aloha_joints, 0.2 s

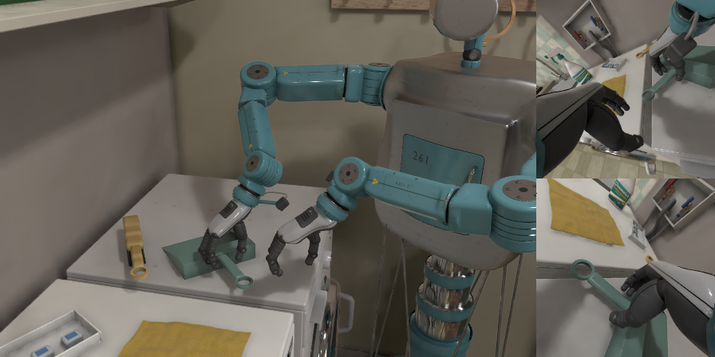R joints 99 48 -120 106 41 -56 92, 535 -258 43, 0 0 -100, 98 -18 0, 44, tips 15 17 124, 21 76 125, 4 76 125. L joints 84 11 -90 95 45 -66 74, 497 -79 105, -5 -15 -99, -94 33 0, 54, tips 15 -12 124, 21 -81 125, 4 -81 125. Torso joints 326. Camera 1088 539 665, -59 -70 -40, -76 65 0
[1.459, 0.200, -1.573, 1.652, 0.792, -1.159, 1.297, 0.56, 0.015, -0.012, 0.124, 0.021, -0.081, 0.125, 0.004, -0.081, 0.125, 1.727, 0.839, -2.101, 1.850, 0.710, -0.983, 1.607, 0.46, 0.015, 0.017, 0.124, 0.021, 0.076, 0.125, 0.004, 0.076, 0.125, 0.326]

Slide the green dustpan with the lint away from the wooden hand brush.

[1.459, 0.200, -1.573, 1.651, 0.792, -1.159, 1.297, 0.56, 0.015, -0.012, 0.124, 0.021, -0.081, 0.125, 0.004, -0.081, 0.125, 1.718, 0.839, -2.101, 1.845, 0.701, -0.978, 1.611, 0.38, 0.015, 0.021, 0.124, 0.021, 0.071, 0.125, 0.004, 0.071, 0.125, 0.326]
